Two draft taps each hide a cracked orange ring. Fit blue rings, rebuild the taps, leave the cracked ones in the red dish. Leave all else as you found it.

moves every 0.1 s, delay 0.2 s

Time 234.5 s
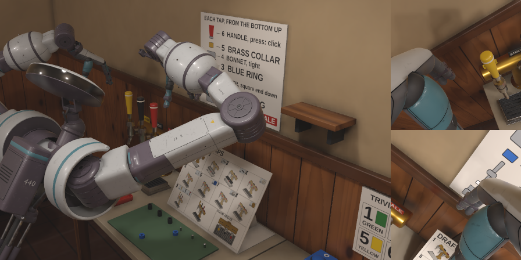C521 R480626651499600499570501571119t521486652i530630654m506630655e529605544 L384631722500600500430500429119t521514652i530370654m506370654e260620690

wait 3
R500501500e500498499 L500501500e500499501
Re500497499 Le499498501
Re500496498 Le499498501
Re501495498 Le499499502
Re501494498 Le499498502
Re501493498 Le499498502
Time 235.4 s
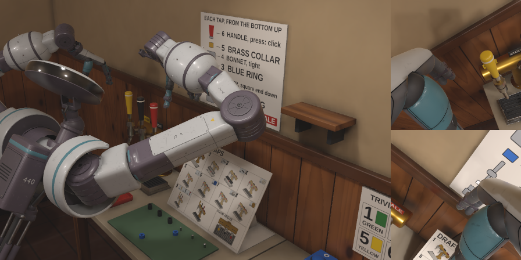C521 R480626651500600499570501571119t521486652i530630654m506630655e529603543 L384631722500600500430500429119t521514652i530370654m506370654e259619690

Re501493497 Le499498503
Re501491497 L500501501e499498503
Re501491497 Le499498503
R500502500e501491497 Le499499503
Re500490497 Le500500504
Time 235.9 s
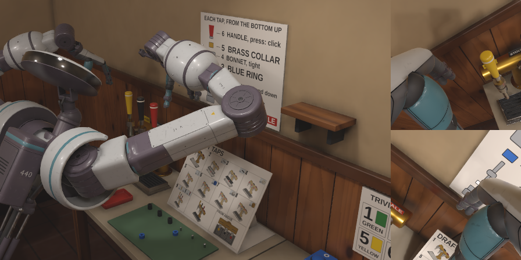C521 R480626651499600499570501571119t521486652i530630654m506630655e529599542 L384631723500600500430500429119t521514652i530370654m506370654e258618692

Re500489497 Le500501504
Re501489497 L500501500e501502505
Re501488497 Le502505506
Re501487497 Le503508507
Re500487497 Le506513508
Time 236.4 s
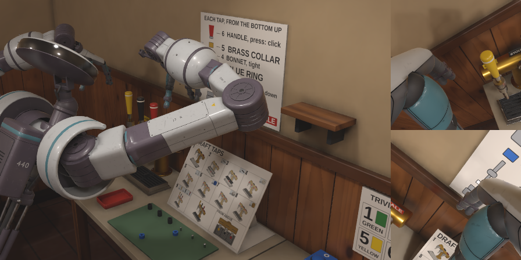C521 R480626651499600499570501571119t521486652i530630654m506630655e529593540 L384631722500600499430500429119t521514652i530370654m506370654e259620694

Re500488497 Le508516508
R501501501e500489497 L500502500e509517507
R501500501e500489498 Le508514505
Re500489498 Le507512503
Re500488497 Le506508501
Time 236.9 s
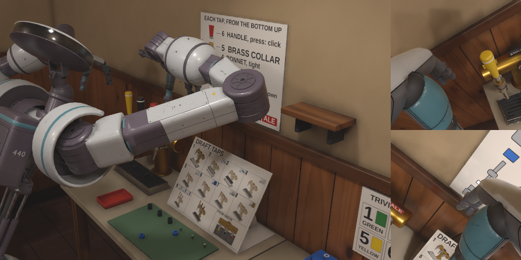C521 R480627651499600499570501571119t521486652i530630654m506630655e529587539 L384631723501600499430500429119t521514652i530370654m506370654e263629698

Re499488497 Le505506499
Re499487497 Le503503498
Re499488497 Le502501497
Re499489498 Le502500496
Re498487497 Le501499495
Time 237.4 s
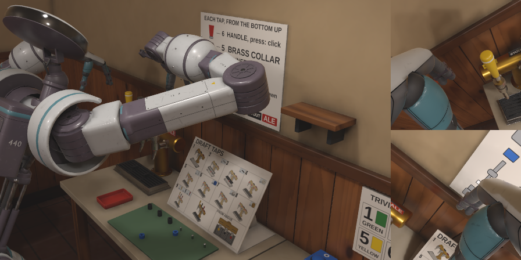C521 R480627651499600499570501571119t521486652i530630654m506630655e529580538 L384632723500600499430500429119t521514652i530370654m506370654e265633698

Re498486497 Le500498494
Re497487497 Le500498493
Re496485496 Le500496492
Re495483496 Le499495491
R500500500e494482496 L500500500e498493491
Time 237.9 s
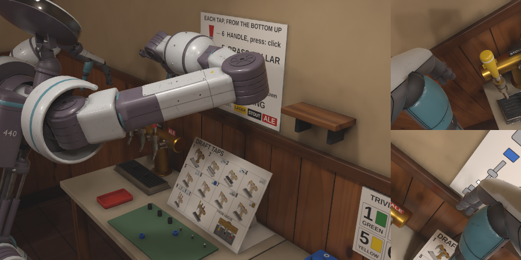C521 R480627651500600499570501571119t521486652i530630654m506630655e527573536 L384631723500600499430500429119t521514652i530370654m506370654e265632694

R500499500e494483496 Le498493491
Re494486496 Le499494492
Re495489496 L500499500e499496494
Re496492497 Le499496495
R500499500e496493497 Le499496496
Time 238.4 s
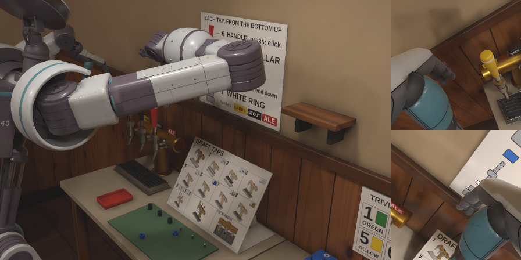C521 R480627651499600499570501571119t521486652i530630654m506630655e524565534 L384631723500600499430500429119t521514652i530370654m506370654e264629690

R500496500e496493498 L500497500
Re498495497
hold
hold
hold
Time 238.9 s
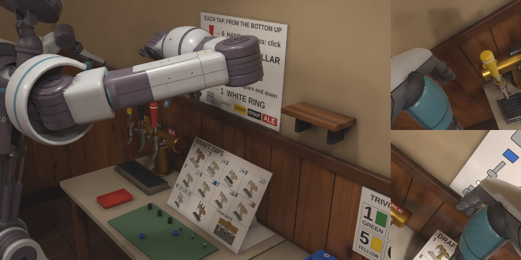C521 R480627651499600499570501571119t521486652i530630654m506630655e523562534 L384631722500600499430500429119t521514652i530370654m506370654e264628688

hold
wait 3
Li501500500m501500500
Li503500500m502500500
Lm503500500
Li503499500
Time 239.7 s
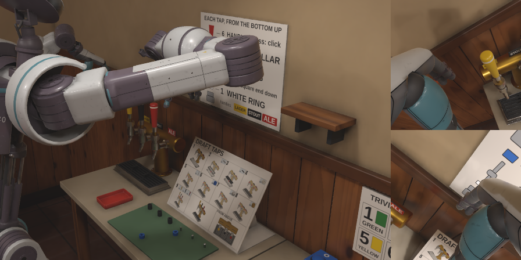C521 R480626651499600499570501571119t521486652i530630654m506630655e523562534 L384631722500600500430500429119t521514652i530371654m506370654e264628688

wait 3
L500500500
hold
Ri501500500m501500500
Ri503500500m502500500
Rm503500500
Ri503501500
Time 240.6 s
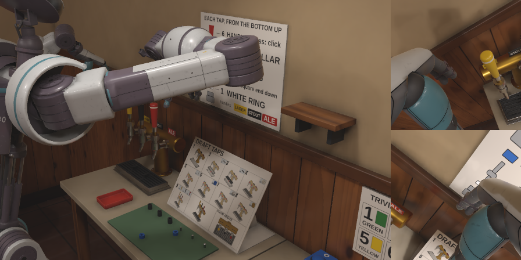C521 R480626651499600499570501571119t521486652i530629654m506630655e523562534 L384631723500600500430500429119t521514652i534370654m509370654e264628688

R500500500
hold
hold
R498500500i500497501 L501499500i500501500
R491502502500501500500t500503501i500494501m500496500 L506499500500503500500t500497501i500504501m500504500
R482505504500503500500t500507501i500491501m500493500 L513499500500507500500t500493501i500507501m500507500
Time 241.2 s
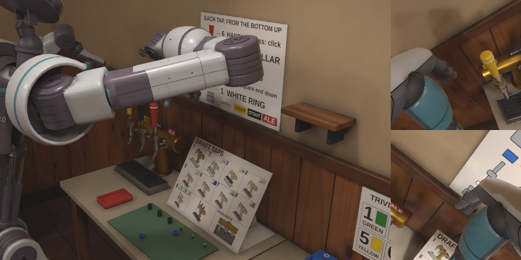C521 R480626651499600499570501571119t521486652i534630654m509630655e523562534 L384631722500600500430500429119t521514652i534370654m509370654e264628689

R470510508500505500500t500510501i500490500m500490500 L523498500500511500500t500490501i500509501m500510500
R461513511500506500500t500511501i500490500m500489500e492496543 L531498501500515500500t500489500i500510500m500511500
R454515512500506500500t500510500i500489500m500489500e489496551 L535497501500517500500t500490500i500510500m500511500
R452515511500507500500t500511500i500489500m500489500e486498554 L535497501500517499500t500489500i500510500m500511500
R452516510500507500500t500511500i500489500m500489500e483502557 L535498499500517499500t500489500i500511500m500511500
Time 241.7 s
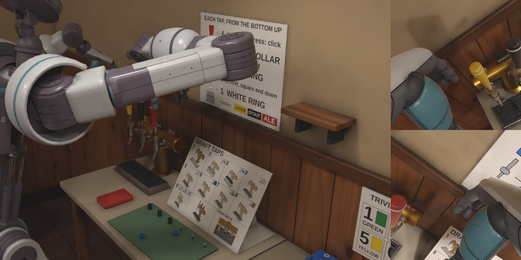C521 R463631655500600500576500565096t521499654i534614655m509617654e520561552 L397630722499600500416499446096t522500653i534384655m509384654e275629695

R452513511500507500500t500511500i500489500m500489500e480501557 L536496499500517499500t500488500i500511500m500511500
R452515511500507500500t500511500i500489500m500489500e477505557 L535497499500517499500t500489500i500511500m500511500
R454516514500506500500t500510500i500495500m500490500e474508556 L532497500500516499500t500495500i500505500m500506500
R457518519500505500500t500503500i500496500m500495500e471510554 L524497500500512499500t500492500i500504500m500504500
R459522522499505500500t500502500m500496500e470514552 L516500499500508499500t500501500i500501500m500501500
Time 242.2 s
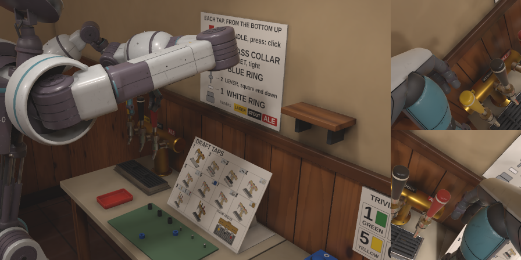C521 R438639660500600500584500554063t521516653i534598655m509600655e508563581 L415628723499600500403499474065t522485653i534400655m509400654e296634702

R463523525500504500500t500502500e469516548 L507499499500504499500t500499500i500504500m500504500
R466524528500504500500t500504500i500497500m500497500e470517543 Lt500499500i500501500m500501500
R470526528500503500500t500501500i500499500m501500500e471519538 L500500500t501485498i499507499m500507498
R474523528501502500500t500502500m500499500e473517532 Lt500499500i500502500m500501500
R481519522t500501500i500501500m500501500 Lt500499500m500501500
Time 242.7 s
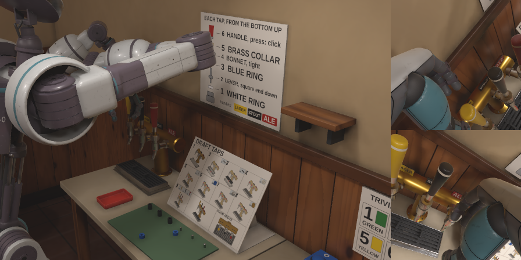C521 R417653675500600499588500547056t522519653i534595655m509596655e491571606 L419628722500600500402500482051t522476653i533405654m509405654e301636703

R488513514t500501500 Lt499505501
R494505506501500500500
hold
hold
hold
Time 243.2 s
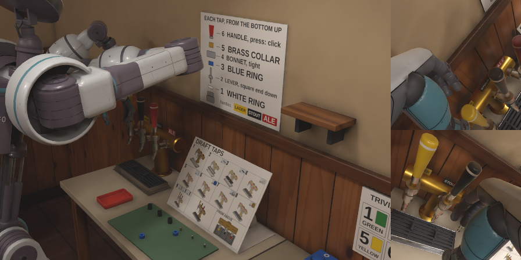C521 R412658680500600500589500546056t522520653i534596655m509596655e485576613 L420628722500600500402500482055t521480653i534404655m509404654e301636703

hold
R500500501
R500500501
R500500501 L499500501
hold
hold
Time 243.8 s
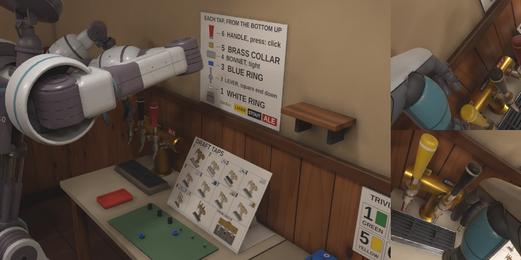C521 R412658681500600500589500546056t522520653i534596655m509596655e485576613 L420628722500600500402500482055t521480653i534404655m509404654e301636703

hold
L501510499t500498500i500501500
L501520499t500494500i500503500m500502500
L501526499t500499500i500501500m500501500
L501525499
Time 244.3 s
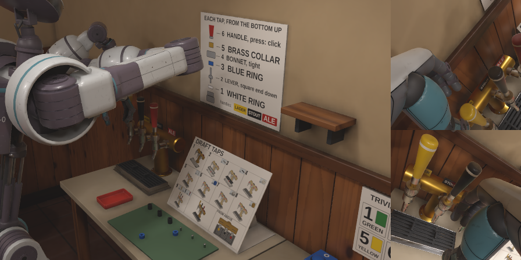C521 R412658681500600500589500546056t522520653i534596655m509596655e485576613 L420632722500600500402500482053t521478653i534405655m509404654e300637702

L500525499t500502500
L500524500t500498500i500502500m500501500
L500521500t500495500i500506500m500504500
L500518500
L500510500t500495500i500506500m500504501
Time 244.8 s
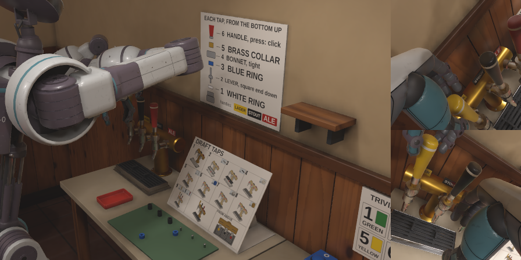C521 R412658681500600500589500546056t522520653i534596655m509596655e485576613 L420645722500600500402500482049t521476653i534408655m509406654e296642698

L500504500t500496500i500504500m500504501
Lt500496500m500505500
Lt500497499i500503499m500502499
Lt501486497i499508498m500507498
Lt500498500i500503500m500503500
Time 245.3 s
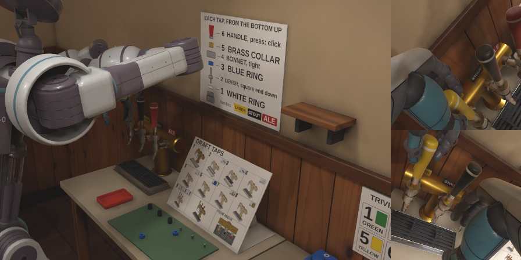C521 R412658681500600500589500546056t522520653i534596655m509596655e485576613 L420648722500600500402500482035t522469653i534415654m509413654e295643698

Lt500503501i500505501m500506501
Li501506501m500507501
Li500504500m500505500
Li500505500m500506500
Lt500492499i499503499m500503499
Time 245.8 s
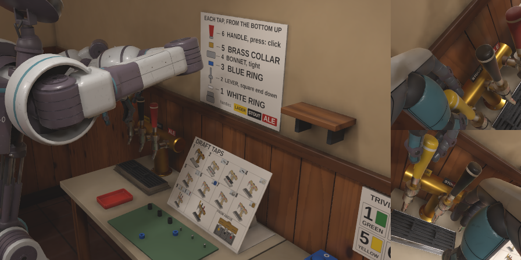C521 R412658681500600500589500546056t522520653i534596655m509596655e485576613 L420648722500600500402500482028t522470653i534423655m509422655e295643698

Lt501478495i499510497m500508497
Lt503467490i498515495m499512494
Lt502474492i498513495m500510495
Lt502476493i498514496m500510496
Lt502477493m500510496
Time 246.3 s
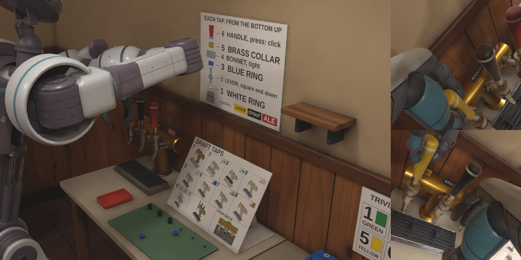C521 R412658681500600500589500546056t522520653i534596655m509596655e485576613 L420648722500600500402500482020t522465653i534425654m509425653e295643698

hold
Lt502474492i497514495m499511495
Lt503473491i497515494
Lt503471490m499512494
Lt502474492i497514495m499510495
L501499499t502481495i497511497m499507497
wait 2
L500496500t503478494i498512496m500509497
L500492499t502482495i498510496m500506497
L501489499t502481495i498511496m500507497
L500489499t502483495i498510496m500506497
L500490499
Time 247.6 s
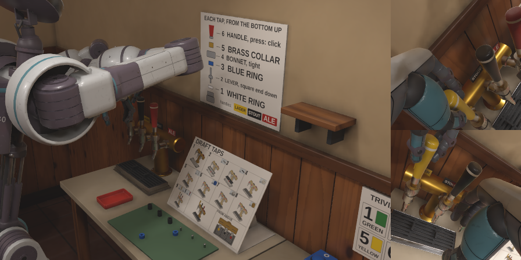C521 R412658681500600500589500546056t522520653i534596655m509596655e485576613 L420646722500600500402500482020t521466653i534425655m508426654e296642698

L500487500t502479494i498512496m500508497
L500484501t503475493i498514495m500510496
L500486500t503471490i498516494m499512494
L500490500
Lm499512495
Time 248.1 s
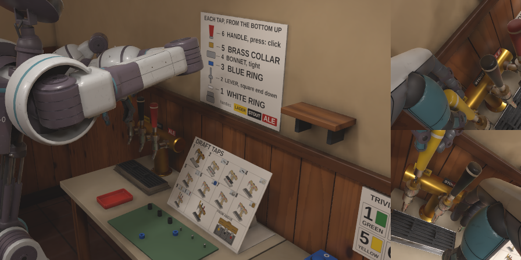C521 R412658681500600500589500546056t522520653i534596655m509596655e485576613 L420639722500600500402500482020t521466653i534425655m509425654e298639700

Lt503472491
hold
hold
Lt503473492m499511495
R499499506500499500500t500502500i500499500m500499500 L496500502t503475492i497515495
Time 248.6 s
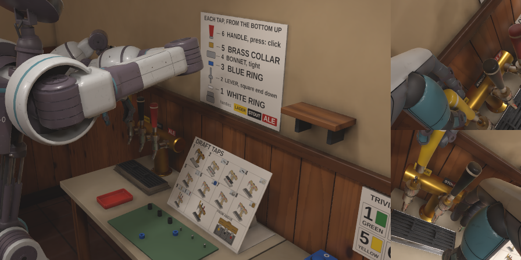C521 R412658681500600500589500546056t522520653i534596655m509596655e485576613 L420637722500600500402500482019t521465653i535425654m509425654e298639701

R496499515500496500500t500505499i500497499m500498499 L488499507500501500500
R495500529499492501500t500501500i500499500m500499500 L477498514500502500500
R497500543499489501500m500499500e491497507 L467498521500502500500m500510496e472491494
R504499550500487501500e493496505 L460498525500503500500e468489492
R515497551500486501500e499498501 L457497526500503500500
R523500548500487502500e503503498 L457497526500503500500t503476493i497514495
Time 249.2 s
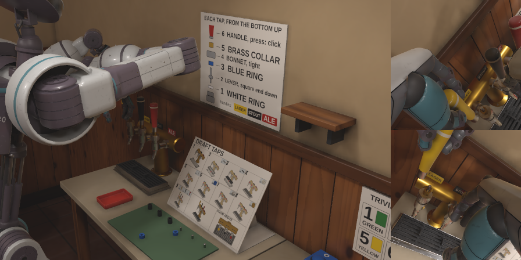C521 R411658695499600498582502557053t521522653i534595655m509595654e481575616 L409637728500600500401500484019t521465653i535425655m508425654e286635698

R524506546500487502500e502508499 L458497525500503501500
R518514540501487501500e501521501 L458496526500504501500
R509526530501489501500e502542501 L457498526500504501500
R502532519501492501500e502552500 L457498526500503500500
R500528509501495501500e502541498 L459496525500502500500
